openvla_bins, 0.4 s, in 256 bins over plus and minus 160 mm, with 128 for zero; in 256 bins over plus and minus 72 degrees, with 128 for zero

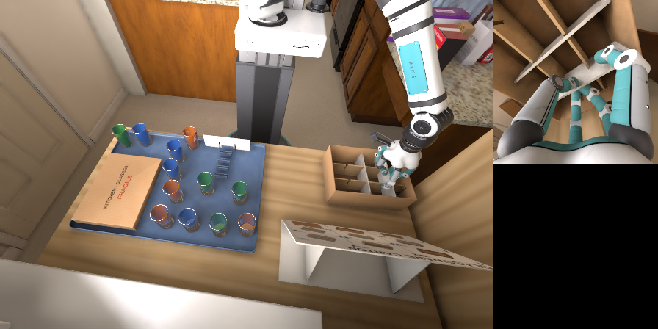R 494 28 788, 7 56 83, 99 6 -12, 4, tips 0 -6 145, 55 -18 147, 7 10 145, -7 10 145, -54 -18 147. Base. Camera 1552, 2 -56 -83

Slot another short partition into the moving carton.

128 138 143 128 128 128 0 128 128 128 128 128 128 128 128 128 128 128 128 128 128 128 128 128 128
